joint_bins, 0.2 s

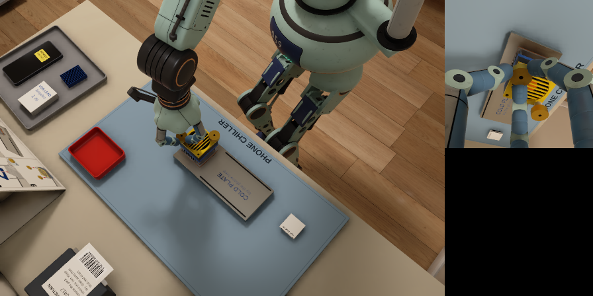R joints -21 29 99 -4 45 -165, 465 182 112, 0 0 -100, -99 -15 0, 17, tips 0 -16 145, 18 8 147, -12 8 145. Torso joints 275. Base. Camera 602 598 888, -23 -40 -89, -86 51 -1

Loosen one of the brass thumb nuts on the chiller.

128 128 128 129 128 118 3 129 128 129 128 128 128 127 127 128 128 128 128 128
